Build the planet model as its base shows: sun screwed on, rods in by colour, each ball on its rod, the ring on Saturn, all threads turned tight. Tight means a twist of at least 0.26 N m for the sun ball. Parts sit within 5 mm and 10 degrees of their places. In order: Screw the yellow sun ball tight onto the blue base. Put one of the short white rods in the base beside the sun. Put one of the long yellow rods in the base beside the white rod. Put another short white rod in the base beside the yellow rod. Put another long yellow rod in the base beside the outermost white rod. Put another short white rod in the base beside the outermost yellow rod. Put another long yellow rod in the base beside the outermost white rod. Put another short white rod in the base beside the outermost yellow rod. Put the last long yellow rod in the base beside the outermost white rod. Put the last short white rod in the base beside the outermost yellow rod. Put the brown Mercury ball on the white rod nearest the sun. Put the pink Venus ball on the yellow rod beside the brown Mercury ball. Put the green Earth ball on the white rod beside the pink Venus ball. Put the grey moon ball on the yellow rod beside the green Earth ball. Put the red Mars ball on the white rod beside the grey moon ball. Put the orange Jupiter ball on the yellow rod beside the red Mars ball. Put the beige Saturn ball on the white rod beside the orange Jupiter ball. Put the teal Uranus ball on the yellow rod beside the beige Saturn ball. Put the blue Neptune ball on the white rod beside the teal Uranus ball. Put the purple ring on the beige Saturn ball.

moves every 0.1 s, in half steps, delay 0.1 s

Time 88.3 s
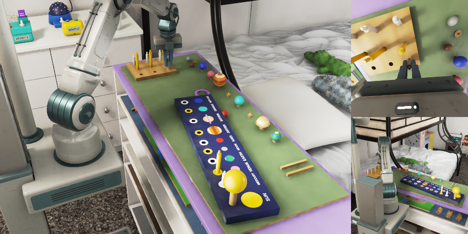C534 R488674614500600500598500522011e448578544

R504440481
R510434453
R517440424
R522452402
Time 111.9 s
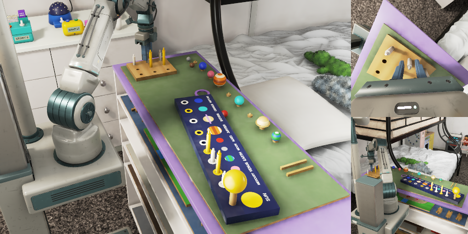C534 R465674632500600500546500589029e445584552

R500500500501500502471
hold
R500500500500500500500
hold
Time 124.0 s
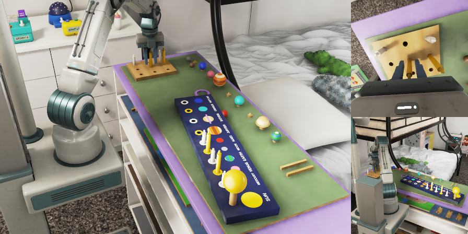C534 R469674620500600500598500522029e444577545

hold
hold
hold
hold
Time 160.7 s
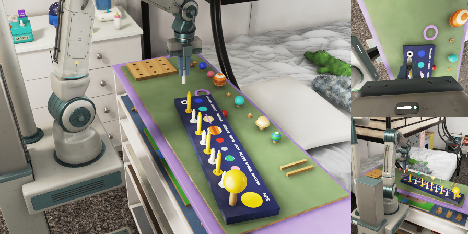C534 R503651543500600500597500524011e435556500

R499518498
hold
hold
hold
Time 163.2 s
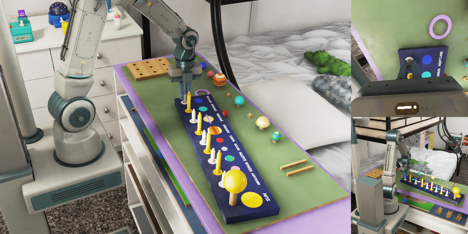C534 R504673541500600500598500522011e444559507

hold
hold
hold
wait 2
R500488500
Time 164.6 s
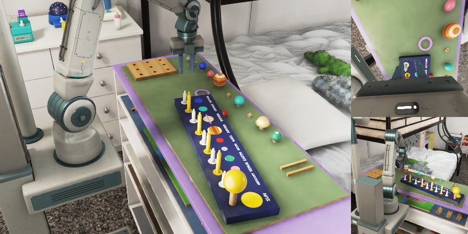C534 R506653559500600500598500522030e442558508

R514502613500500500510e545534561
R516508614e547540565
R514512613
R512516612
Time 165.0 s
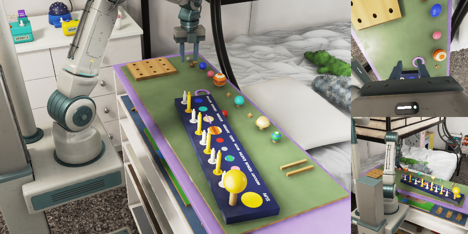C534 R509653579500600500598500522040e450565521

R512520612
R514524613
R515528610
R515536605
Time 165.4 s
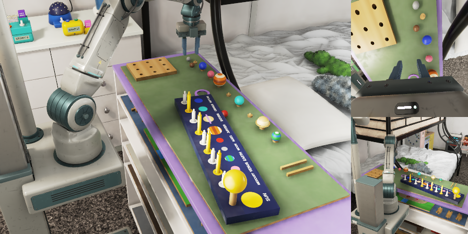C534 R512657606500600500598500522040e458578537

R513544599
R511554579
R508560555
R505548526
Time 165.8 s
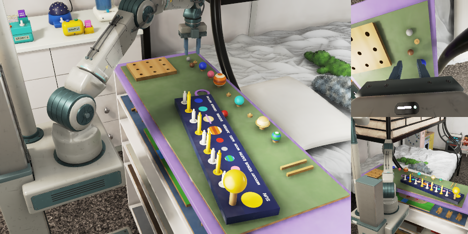C534 R514667625500600499598500522040e463596552

R501532509
R500516500
R500506500
hold
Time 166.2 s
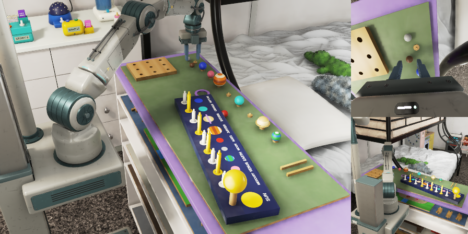C534 R514673627500600500598500522040e465602556

hold
hold
R499508498
R501518497
R501530497
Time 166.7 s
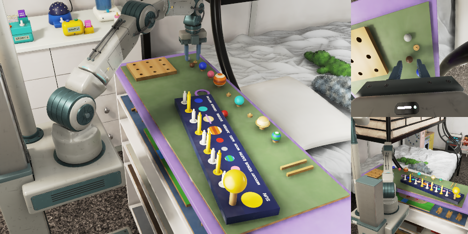C534 R514674627501600500598499522040e465602556

R502538499
R500534500
R500524500
R499512498
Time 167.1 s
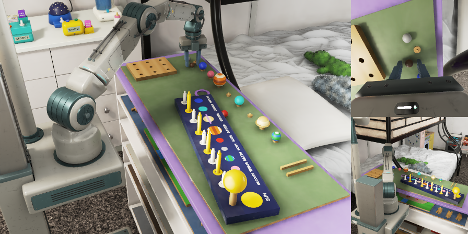C534 R514681627500600500598500522040e465603556

hold
hold
R500500500501500502461
hold
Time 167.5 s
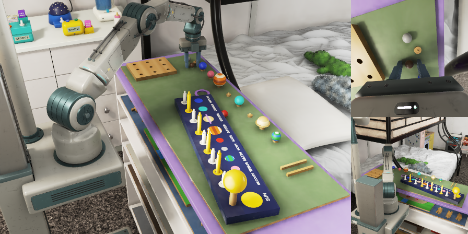C534 R514682627501600500598499522040e465604556

R500500500
hold
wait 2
R500488500
R501474497
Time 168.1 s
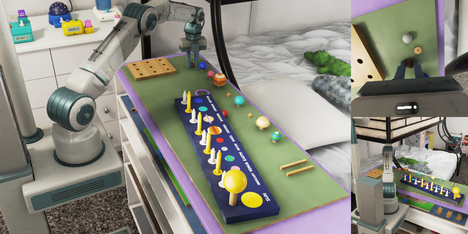C534 R514682627500600500598500522022e466604556

R500454486
R502438467
R505430442
R505436417
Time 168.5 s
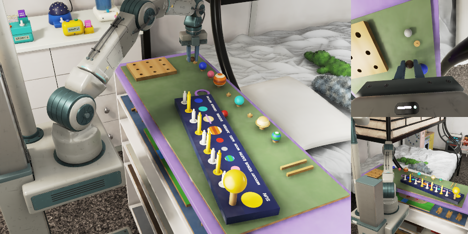C534 R515672622500600501598500522022e464598553

R505450403
R505460396
R508472392
R508478389497500499500e486442428
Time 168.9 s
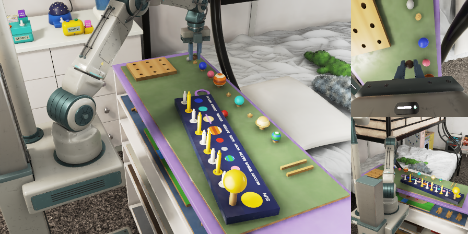C534 R516662602500600501598500522022e461582540

R507484387
R507486387
R507488387
R508488389
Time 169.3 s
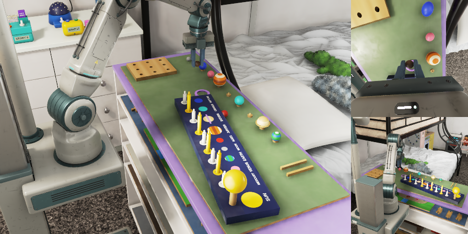C534 R517659582500600500598500522022e457570525

R508488389
R508488389
R507488387
R507488387
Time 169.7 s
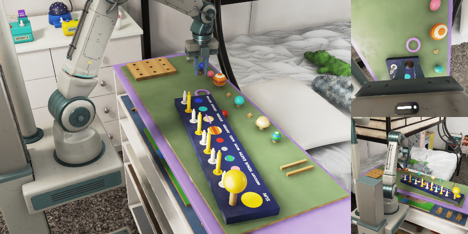C534 R519657555500600500598500522022e452563513

R507488387500500500500
R507490387
R508490389
R510488388
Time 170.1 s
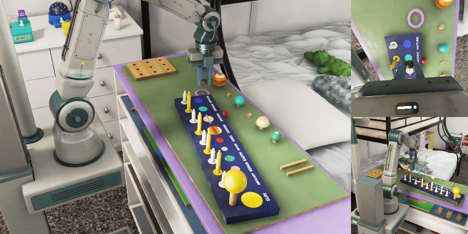C534 R520654532500600500598500522022e447559503

R510488388
R507488387
R508488389
R507490387
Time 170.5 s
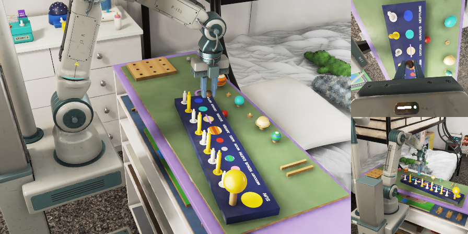C534 R522652511500600500598500522022e444557496

R507490387
R507488387
R508488389
R508490389
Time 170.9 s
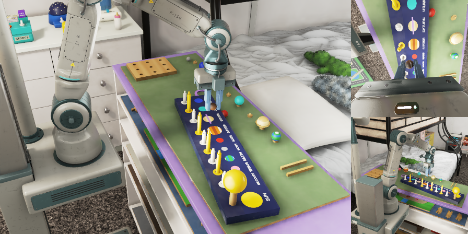C534 R523650485500600500598500522022e443556491

R510490388
R509492386
R508496389
R507502387
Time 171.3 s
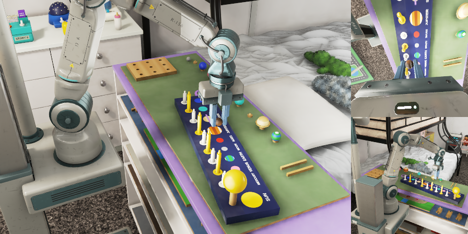C534 R525648462500600500598500522022e446557486

R508510389
R509522394
R507538416
R503548443
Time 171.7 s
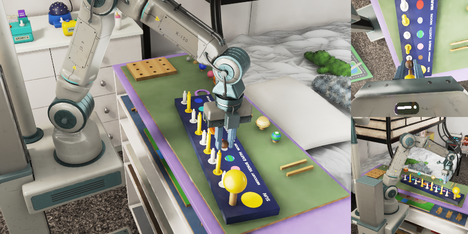C534 R526651439499600500598501522022e454560480

R500544471
R499532491
R500516500
hold
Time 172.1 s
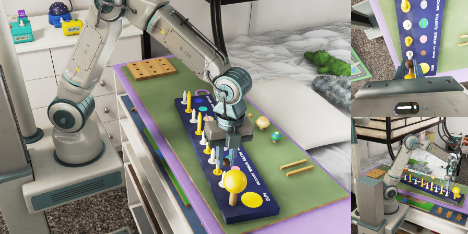C534 R526659434500600500598500522022e459563477

hold
hold
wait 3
R498508501502500499500
R499516503
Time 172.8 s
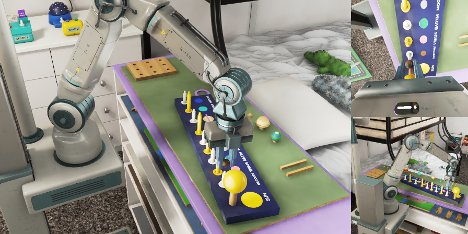C534 R526659434500600500598500522022e460563477

R501522502
R501524502
R500520500
R500514500
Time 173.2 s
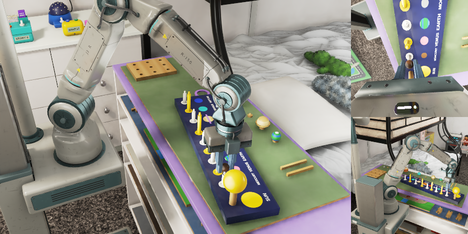C534 R526664434500600500598500522022e461564477

R500508500
hold
hold
R500508500
R500512500
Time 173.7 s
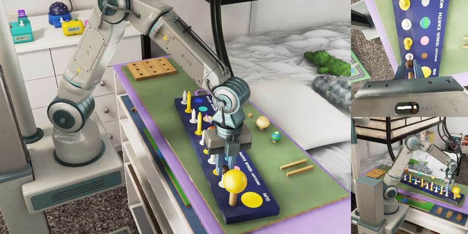C534 R527665434500600500598500522022e462565476

R500516500
R498516501
hold
hold
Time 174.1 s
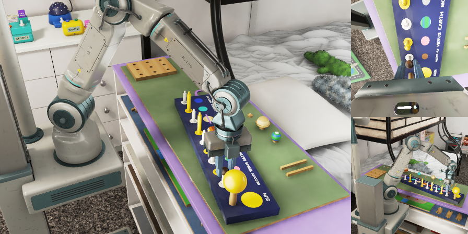C534 R527666434500600500598500522022e463565476

hold
R501506502
R501502502
hold
R500500500500500500518
hold
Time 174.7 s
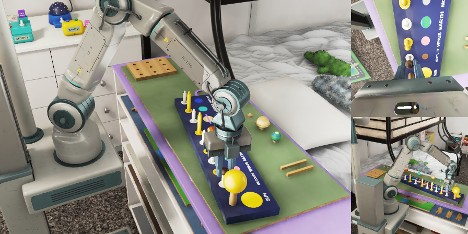C534 R526667434500600500598500522022e462565476

hold
R500500500
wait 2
R500490500
R499476503
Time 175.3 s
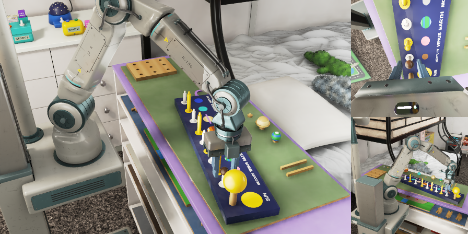C534 R526667434500600500598500522040e462565476

R501456512
R502440528
R503436555
R504444582
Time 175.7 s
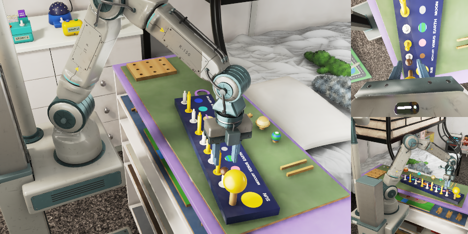C534 R527657438500600500598500522040e459563478

R503462599
R503476606
R503488610
R503494610
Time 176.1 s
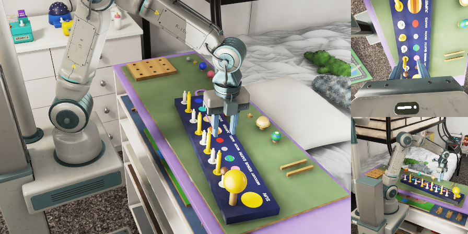C534 R527649458500600500598500522040e451559485

R504500612
R503504610
R503506610
R503506610
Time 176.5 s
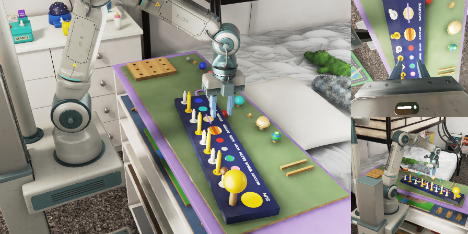C534 R528649479500600500598500522040e447558490

R503506610
R503506610
R503506610
R503506610501500502506e517508525
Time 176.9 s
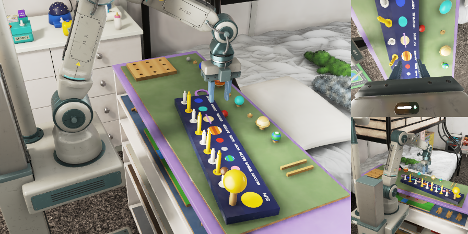C534 R529651505500600500598500522040e448558496

R503506610
R504506608500500500500
R503506610
R503506610
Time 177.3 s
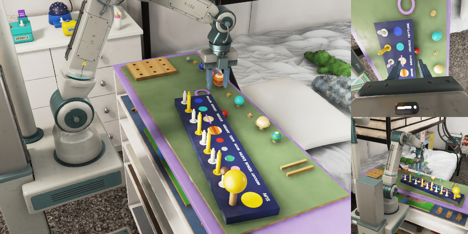C534 R530652528500600500598500522046e452561502

R503506610
R505506609
R503506610
R503506610
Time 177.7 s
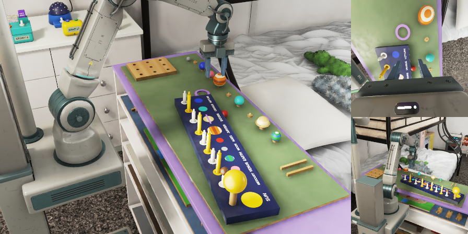C534 R531653551500600500598500522046e457565511

R502508609
R504510608
R505514609
R505518609
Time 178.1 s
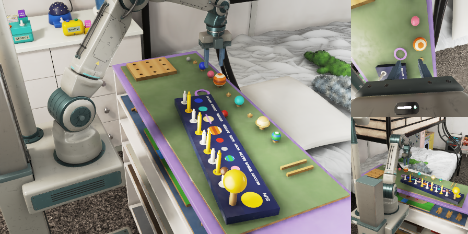C534 R532655574500600500598500522046e462572523

R503528606
R503538599
R503550577
R503556551
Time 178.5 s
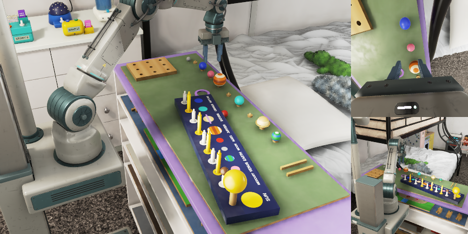C534 R532661595500600500598500522046e468584536

R501546523
R500532507
hold
R500506500
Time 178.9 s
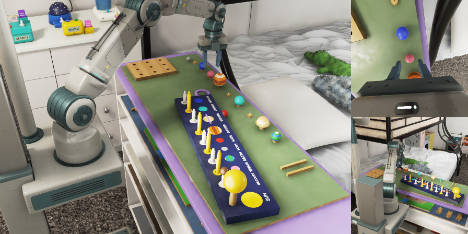C534 R533670600500600500598500522046e470591542

R500500500
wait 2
R499508498
R499520498
R499536498
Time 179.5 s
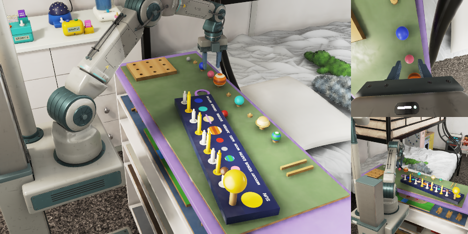C534 R533671600500600500598500522046e470591542

R500546500
R500542500
R500528500
R499512498
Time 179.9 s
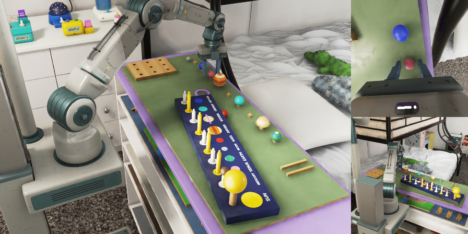C534 R533679600500600500598500522046e471593543

hold
hold
R502500499500500500460
R502500499500500500460
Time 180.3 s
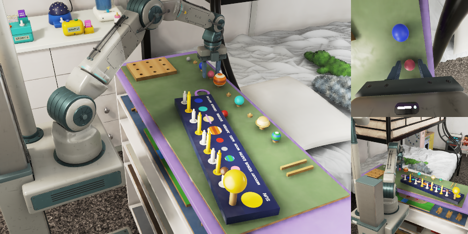C534 R532681600500600500598500522046e471593543

R500500500500500500460
hold
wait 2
R500488500
R501474497
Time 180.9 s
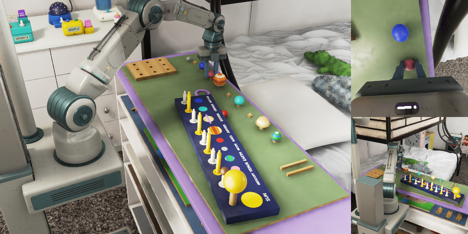C534 R533681600500600500598500522027e471594543

R499452491e498480482
R500436478
R498426453
R496428428
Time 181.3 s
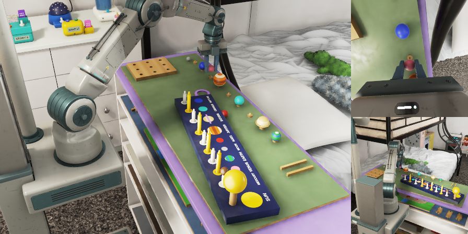C534 R532674599500600500598500522027e470589540

R494438408
R495450398
R494464393
R493472392
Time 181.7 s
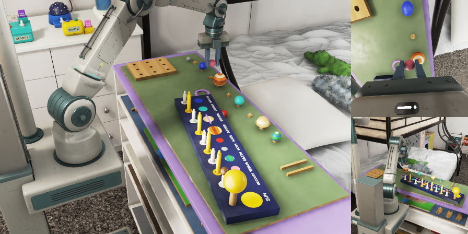C534 R532660583501600500598499522027e465576528

R495476391
R495480391
R495482391
R494482389
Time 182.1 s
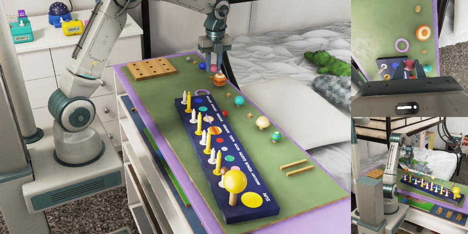C534 R530654558500600500598499522027e458567516

R496482388
R496484388
R494484389
R494482389
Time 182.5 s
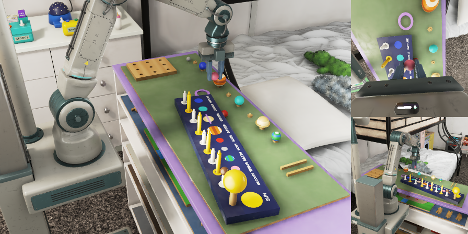C534 R529650535500600500598500522027e452561505

R494482389
R496484388
R495484391
R495484391
